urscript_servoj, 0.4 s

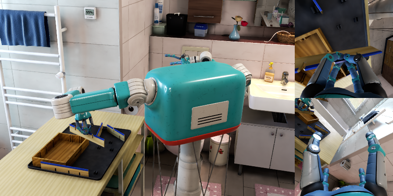R joints 32 37 -10 135 59 -68 100, 442 -119 1201, 59 75 -30, 79 -61 1, 126, tips 0 -73 123, 72 0 123, 0 72 123, -72 0 123. L joints 33 75 -43 101 -89 91 -76, 353 422 931, -26 -12 -96, -24 -95 18, 3, tips 0 7 122, 8 0 122, 0 -10 122, -10 0 122. Torso joints 530. Base. Camera -1138 797 1754, 83 -41 -38, -43 -90 1
servoj([0.5574, 0.6485, -0.1731, 2.3582, 1.0223, -1.1799, 1.7394]) # right
rq_move(0) # right
set_thumb([0.000, -0.073, 0.123]) # right
set_index([0.072, 0.000, 0.123]) # right
set_middle([0.000, 0.072, 0.123]) # right
set_ring([-0.072, 0.000, 0.123]) # right
servoj([0.5741, 1.3050, -0.7553, 1.7653, -1.5590, 1.5817, -1.3289]) # left
rq_move(249) # left
set_thumb([0.000, 0.007, 0.122]) # left
set_index([0.008, 0.000, 0.122]) # left
set_middle([0.000, -0.010, 0.122]) # left
set_ring([-0.010, 0.000, 0.122]) # left
set_torso([0.530])
set_base([0.000, 0.000, 0.0000])

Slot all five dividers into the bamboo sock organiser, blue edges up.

servoj([0.5554, 0.6483, -0.1734, 2.3583, 1.0216, -1.1788, 1.7381]) # right
servoj([0.4759, 1.3461, -0.6576, 1.7285, -1.5169, 1.5178, -1.1248]) # left
rq_move(255) # left
set_thumb([0.000, -0.017, 0.104]) # left
set_index([-0.022, 0.000, 0.096]) # left
set_middle([0.000, 0.022, 0.096]) # left
set_ring([0.023, 0.000, 0.095]) # left
